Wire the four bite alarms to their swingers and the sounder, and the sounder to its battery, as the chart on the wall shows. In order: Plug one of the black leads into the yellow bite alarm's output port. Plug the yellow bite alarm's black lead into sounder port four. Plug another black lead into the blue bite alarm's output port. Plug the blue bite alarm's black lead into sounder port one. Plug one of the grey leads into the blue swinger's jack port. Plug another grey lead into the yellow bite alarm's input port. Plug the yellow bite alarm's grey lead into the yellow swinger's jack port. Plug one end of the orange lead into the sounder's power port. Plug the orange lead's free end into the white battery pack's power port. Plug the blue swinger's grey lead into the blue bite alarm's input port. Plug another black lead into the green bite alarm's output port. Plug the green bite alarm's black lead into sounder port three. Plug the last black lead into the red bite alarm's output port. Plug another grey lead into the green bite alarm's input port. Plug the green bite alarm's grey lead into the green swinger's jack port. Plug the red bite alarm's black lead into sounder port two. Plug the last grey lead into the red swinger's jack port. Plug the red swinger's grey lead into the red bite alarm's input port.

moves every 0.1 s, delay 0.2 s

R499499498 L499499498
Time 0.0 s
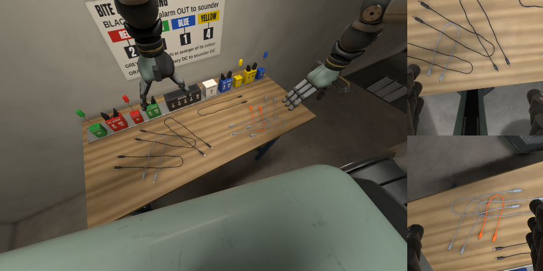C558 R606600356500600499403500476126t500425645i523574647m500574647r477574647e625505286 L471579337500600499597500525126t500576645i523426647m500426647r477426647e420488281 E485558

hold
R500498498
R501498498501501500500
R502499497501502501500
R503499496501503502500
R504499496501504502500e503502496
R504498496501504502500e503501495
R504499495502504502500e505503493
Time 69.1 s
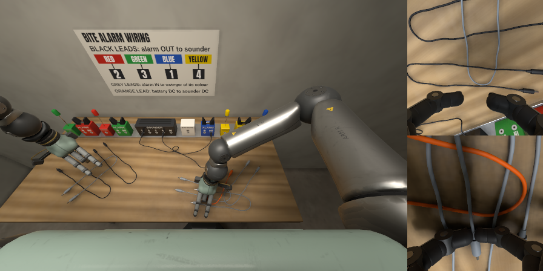C552 R501664298482598497488495401000t500490629i523596635m500507630r477599632e576558322 L373632326513599508424505564024t500522629i523399631m500480631r477398630e357550248 E500552

Ri500496503m500477483r500494505
Ri500496503r500495504
Ri500495503r500496502
R501498500
R501488499
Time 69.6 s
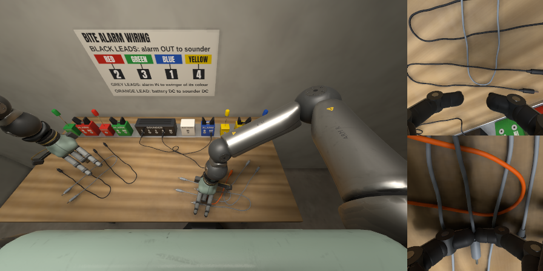C552 R501664298482598497488494401000t500490628i523594637m500506630r477590640e577558322 L373632326513599508424505564024t500522629i523399631m500480631r477398630e357550248 E500552

R501476499t500515490i500493504
R504460501500501500500i500493504m500477482
R511453506499505499500i500493504r500504497e514461497
R527468517497513498500i500494503e531472491 Le500499503
R542487529496521498500e547488485
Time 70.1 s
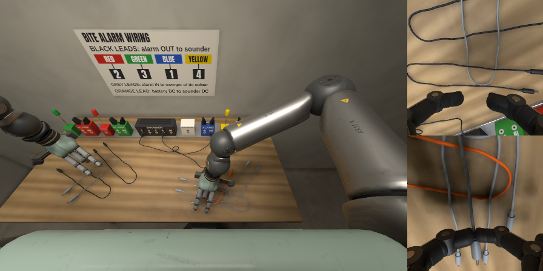C552 R503650299483598497484494401000t500490628i523584642m500506631r477584643e580547321 L373633326514599508424505564024t500522629i523399631m500480631r477398630e357550248 E500552

R550499534494524498500i500497502
R552500537494525499500i500497501
R551502536494525499500
R549501535494525500500
R549501535494525500500
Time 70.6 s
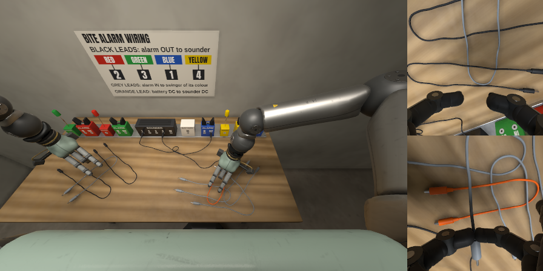C552 R528647318484598494443486419000t500490628i523578645m500506631r477584643e607544310 L372633326513599508424505564024t500522629i523399631m500480631r477398630e356550248 E500552

R550501536495525500500e526499479
R550501535495524501500
R551501536495524502500
R552502536495524502500
R551502535495524503500
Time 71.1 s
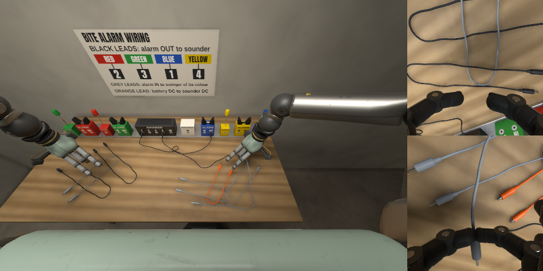C552 R556647338478597492413477456000t500490628i523578645m500506631r477584643e622545298 L372632326513599508424505564024t500522629i523399631m500480631r477398630e357550248 E500552

R548501534496523503500
R544503533497521503500
R531508528498514502500e494506507
R517513522499508501500e489505513
R507515518
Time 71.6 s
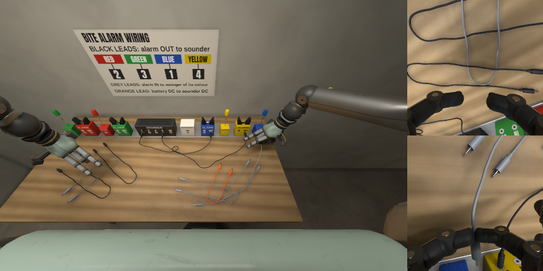C552 R579649357470595495405470494000t500490628i523578645m500506631r477583643e624548295 L372632326513599508424505564024t500522629i523399631m500480631r477398630e356550248 E500552

R503515514
R501509508
R501502501501501500500
hold
hold
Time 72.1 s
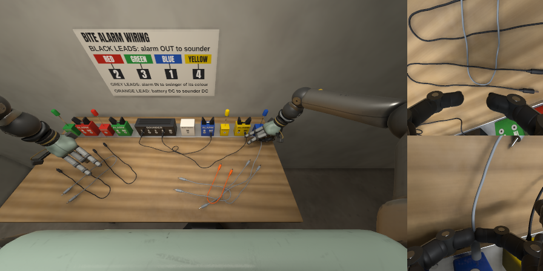C552 R581655363470595495405469497000t500490628i523578645m500506631r477583643e620551300 L372632326513599508424505564024t500522629i523399631m500480631r477398630e357550248 E500552

hold
hold
R501502500496500500500
R502503500494500500500
R502502500495500500500
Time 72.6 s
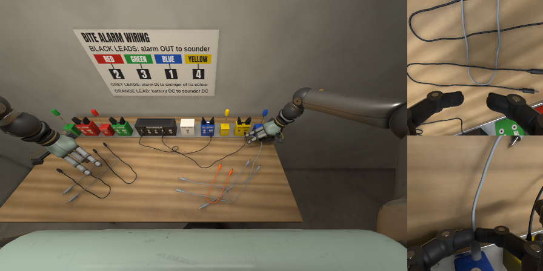C552 R582655363470595494405469498000t500490628i523578645m500506631r477583643e619551301 L372632326513599508424505564024t500522629i523399631m500480631r477398630e356550248 E500552

hold
hold
hold
hold
R500500499
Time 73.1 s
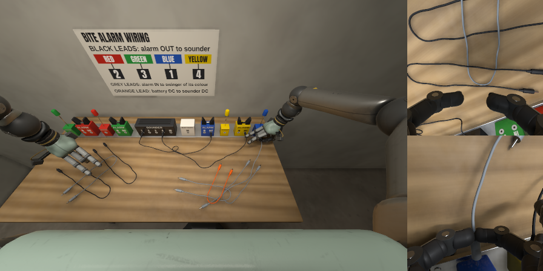C552 R582656363469595489405469500000t500490628i523578645m500506631r477584643e616552303 L372632326513599508424505564024t500522629i523399631m500480631r477398630e356550248 E500552

R500499499
R500496502501500500500
R500494505502501500500
R500497506
R501501505501500500500
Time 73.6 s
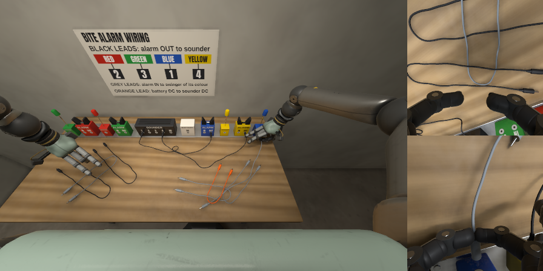C552 R582655364469595491405469500000t500490628i523578645m500506631r477584643e616551303 L372632326513599508424505564024t500522629i523399631m500480631r477398630e356550248 E500552

R501501506
R500498506501500500500
R500496507502499500500
R500494509504499500500
R500494509506499500500
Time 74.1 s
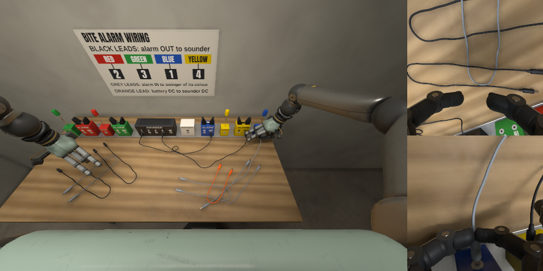C552 R582655368470595492405469499000t500490629i523578645m500506631r477584643e614552305 L372632326513599508424505564024t500522629i523399631m500480631r477398630e356550248 E500552

R500494511508500501500
R500495512509501501500
R500495510509502501500
R499494510507502501500
R499494509
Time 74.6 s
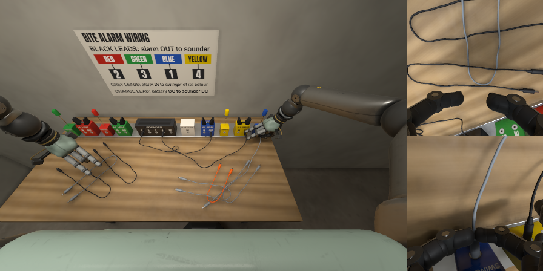C552 R582654370469595503405469496000t500490629i523578645m500507631r477584643e619552301 L372632326513599508424505564024t500522629i523399631m500480631r477398630e356550249 E500552

R500496503501500500500
R500498498499500500500
R500498497
hold
R500498498
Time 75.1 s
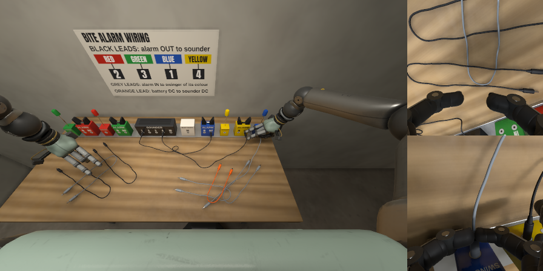C552 R582654369469595503405469497000t500490629i523578645m500507631r477584643e621552299 L372632326513599508424505564024t500522629i523399631m500480631r477398630e356550248 E500552

hold
Rm500476481r500507495
Rt500509492i500506497m500484487
Rt500498497i500514492m500500495r500514491
R500499498500500500500t500490500i500519489m500512499r500519486
Rt500488501i500515491m500514500
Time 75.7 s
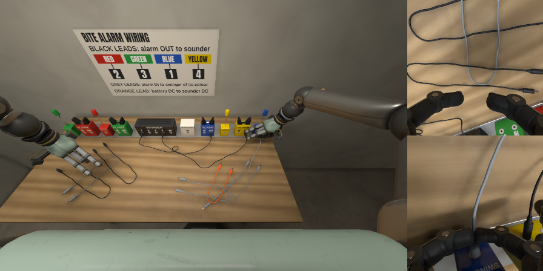C552 R582654369469595504405469497000t500490629i523581643m500506631r477585642e621552299 L372632326513599508424505564024t500522629i523399631m500480631r477398630e356550248 E500552

R501499499i500511491m500513502r500509492
Rt500495500i500506494m500506501
Rr500504497
Ri500502498r500502498
Rr500504496
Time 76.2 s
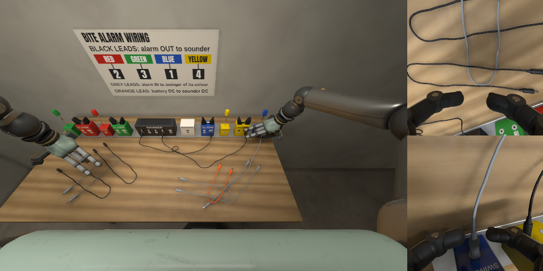C552 R582654369469595503405469497024t500479629i523598633m500520630r477599633e621552299 L372632326513599508424505564024t500522629i523399631m500480631r477398630e356550248 E500552

Rr500502498
Ri500502498
R500497497
R500488493
R496479487500498500500i500504497
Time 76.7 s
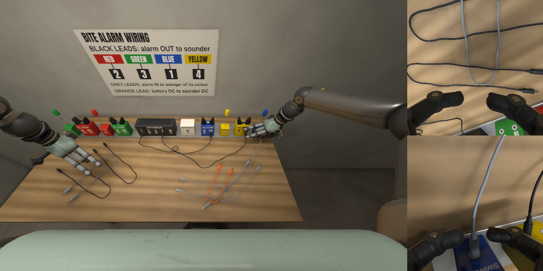C552 R582654369469595503405469497024t500478629i523596635m500520630r477603629e621552299 L372632326513599508424505564024t500522629i523399631m500480631r477398630e356550248 E500552

R481478478501493499500
R464484471502488497500i500505496e501486498
R453491469502484497500i500504496
R446497470502482497500i500504497
R445502471502482497500
